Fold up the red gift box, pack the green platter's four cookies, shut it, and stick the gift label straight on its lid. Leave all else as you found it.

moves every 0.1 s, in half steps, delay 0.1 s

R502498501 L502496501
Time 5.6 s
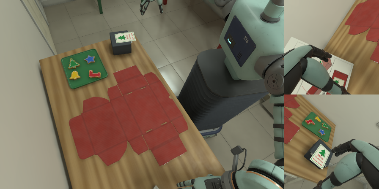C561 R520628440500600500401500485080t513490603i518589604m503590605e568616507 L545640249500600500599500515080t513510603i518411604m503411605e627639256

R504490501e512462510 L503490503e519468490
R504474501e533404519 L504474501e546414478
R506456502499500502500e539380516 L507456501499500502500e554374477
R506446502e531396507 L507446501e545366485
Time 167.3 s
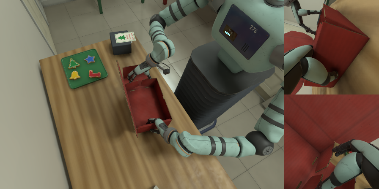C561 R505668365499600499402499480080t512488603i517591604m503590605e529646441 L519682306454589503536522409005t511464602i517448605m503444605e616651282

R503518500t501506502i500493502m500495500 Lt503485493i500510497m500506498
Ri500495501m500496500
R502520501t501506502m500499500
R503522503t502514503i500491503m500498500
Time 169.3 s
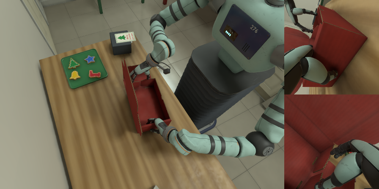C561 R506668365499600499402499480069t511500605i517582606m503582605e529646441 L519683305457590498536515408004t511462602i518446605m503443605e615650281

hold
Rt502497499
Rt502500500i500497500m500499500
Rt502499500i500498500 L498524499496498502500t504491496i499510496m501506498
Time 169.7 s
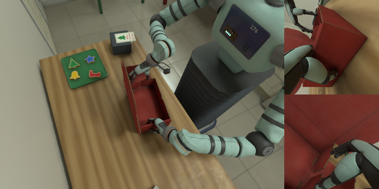C561 R506668365499600499402499480070t510500605i517583606m503583605e529646441 L519683305457590498536515408004t511462602i518446605m503443605e615650281

R500524500t502496500i500501500m500502500 L498520499499498504500t504493497i499509497
R500522500t502492499i500503500m500504500 L498516499502498504500i500508497m500505498
R502520501t503491498i501504499m500504500 L498512499503500505500t503494498
Rt503490498i501503499 L498508499503500505500t503494498i500507498
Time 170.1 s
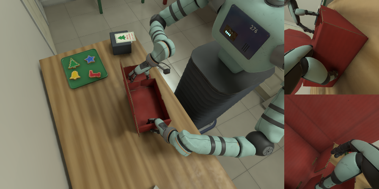C561 R505668365499600499402499481073t510499606i517586605m503585605e529646441 L519683305456590501536519409005t511463602i517447605m503444605e615650282

R504516501t504490498 L500504500503500505500m500504499
Rt504492498m500501500 L500504500i500505498
R504514501t504493498
Lt503493498i500505499m500503499
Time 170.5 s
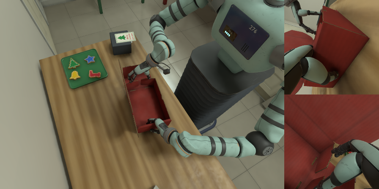C561 R505668365498600499402498481080t511492604i517587605m503587605e529646442 L519682306454589503536522409005t511464603i518448604m503444605e616651282

Rt504495499i502501500 L500508500
L501510498497500500500e500506510
L500512497494500498500e498506509
Rt499505502i500496502m500499500 L500516497493500499500
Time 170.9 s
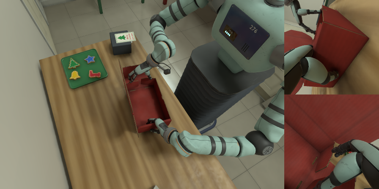C561 R506669365498600499402498481080t515487602i518589604m503587605e530646442 L519682305455589502536520409005t511464603i518447605m503444605e616651282

Rt498512503i500492502m500497500 L500518497493502499500
Rt499517504i500489503m500495500 L500522497491502498500
Ri500490503 L500524497491500498500
Rt500512503i500494502m500499500 L500526497491500498500
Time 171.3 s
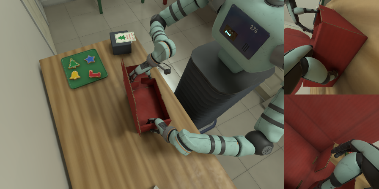C561 R506669365498600499402498481080t513491604i518585605m503584605e530646442 L519683305456590498536516408005t511463602i518446605m503443605e615651282

Rt500508502i500497501m500501500 L500528497493500499500
Rt500505501i500499500m500502500 L500530497
Rt500503501i501500500m500502500
Rt501503501i500501500m500502500
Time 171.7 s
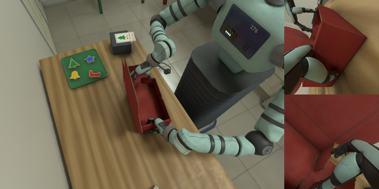C561 R506669365499600500402499481079t512492604i517584606m503584605e530646441 L519683305457590497536514408005t511463602i518446605m503443605e615650282

Rt501502501m500502500
hold
Ri500501500
Rt501501501
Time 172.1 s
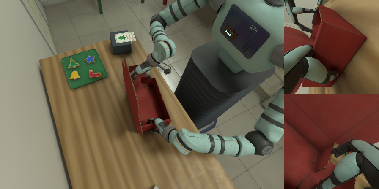C561 R506669365499600499402498481080t511492604i517585606m503586605e530646442 L519683305457590497536514408005t511463602i518446605m503443605e615650282

hold
Ri501501500
Lt502497499i500504499m500503499
L500530497t500499500i500501500m500501500
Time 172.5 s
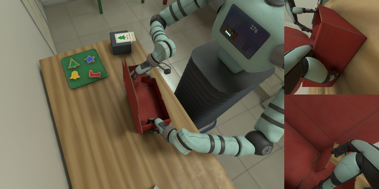C561 R506669365499600499402498480080t511491604i517585606m503586605e530646442 L519683305457590497536514408005t511463602i518446605m503443605e615650282

L500532497t500501500i500499500m500499500
R497508497t501499500i501501500m500501500 Lt500502500i500499500m500499500
R494502498t501499500i501501500 Lt501502500i500498500m500498500
R494494498 L498526496t501503500i500497500m500497500
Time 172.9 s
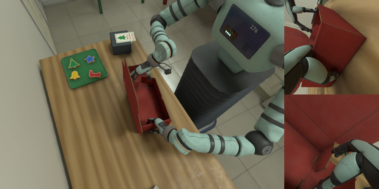C561 R506669365498600499402497481080t512492604i517586605m503586605e530646442 L519683305458591497536514408008t510464603i518445606m503442605e615650282

R497484497 L498520496498500506500t501509501i500496500m500496500
R500472497 L500512497504500508500t501511502i500498500m500498500
R500468497 L498506499508500509500t501510502i499500500m501501500
R501480498 L498506499505500507500t501507501i500501500m501503500
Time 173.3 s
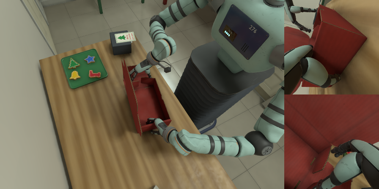C561 R506665365499600500402499480080t513492604i518587605m503587605e529646440 L519683305457590500536517408020t512473604i518441606m503438605e616651282

L501506498m501504500
R502498501
hold
R500496503t500504501i500496501m500497500 L501504498t500501500
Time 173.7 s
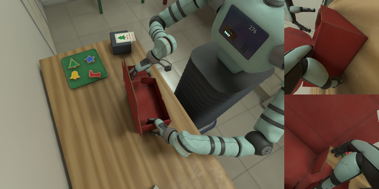C561 R506663365499600500402499480080t513492604i518587605m503587605e529646440 L519683305455589501536520409023t512478605i518442606m504442605e616651282

R500486510t500509501i500491501m500491500 L501494498
R501476518t500513500i500489500m500488500e494492511 L501488498500500503500
R501472521i500490500m500488500e493490515 L500486500505500504500
R501472524500496500500t500508499i500492499m500488500 L500488503505500504500
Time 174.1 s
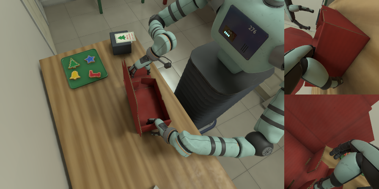C561 R505660367499600500402499480062t513502605i518576606m503577605e529645441 L518682305455589502536520409024t512479605i518442606m504442605e616651282

R500476526499490502500t500510500i500490500m500488500 L502486504505500504500
R500482526498484506500t500513500i500490500m500488500 L502474504506500502500
R499490520498480506500t500512500i500488500m500495500 L503452503
R497494516498478506500t500505500i500495500m500494500 L502432504501500498500
